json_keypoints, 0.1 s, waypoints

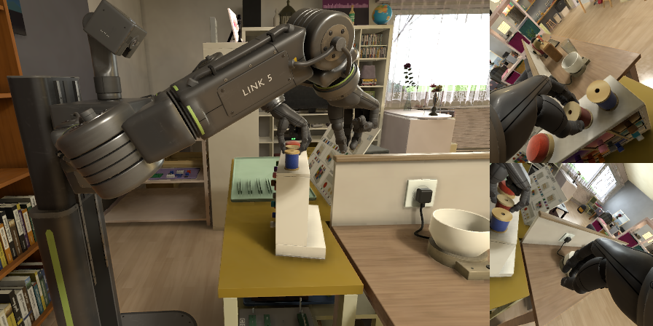R 583 -341 1092, 11 9 -99, 76 64 14, 6, tips 12 30 105, 20 48 105, 5 48 105, -8 34 56, -17 33 50. L 536 -125 1033, 0 -1 -100, -98 21 0, 23, tips 12 -20 104, 20 -54 105, 5 -56 105, -9 -36 47, -18 -35 42. Base. Camera 386 -821 1200, 4 96 -27, 100 -5 -2
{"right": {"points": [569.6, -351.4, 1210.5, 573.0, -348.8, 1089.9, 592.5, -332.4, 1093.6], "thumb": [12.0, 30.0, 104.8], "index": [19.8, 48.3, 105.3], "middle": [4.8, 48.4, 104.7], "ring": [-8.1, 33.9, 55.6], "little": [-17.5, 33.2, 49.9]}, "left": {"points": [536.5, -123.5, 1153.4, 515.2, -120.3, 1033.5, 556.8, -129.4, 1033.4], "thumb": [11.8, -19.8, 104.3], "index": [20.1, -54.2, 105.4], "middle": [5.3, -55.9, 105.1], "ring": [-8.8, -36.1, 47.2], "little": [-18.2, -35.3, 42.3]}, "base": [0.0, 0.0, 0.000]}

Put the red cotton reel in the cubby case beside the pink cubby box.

{"right": {"points": [569.7, -351.2, 1210.5, 573.4, -348.4, 1090.0, 592.2, -332.6, 1093.5], "thumb": [11.6, 30.6, 104.1], "index": [19.1, 47.7, 105.2], "middle": [4.8, 48.5, 104.7], "ring": [-8.2, 33.9, 54.9], "little": [-17.3, 33.2, 50.1]}, "left": {"points": [536.2, -124.8, 1153.3, 521.8, -121.9, 1033.3, 550.2, -128.2, 1033.3], "thumb": [12.5, -18.8, 104.4], "index": [19.4, -55.0, 105.4], "middle": [6.0, -56.0, 105.1], "ring": [-9.0, -36.3, 47.1], "little": [-17.6, -34.4, 43.0]}, "base": [0.3, 0.2, 0.000]}
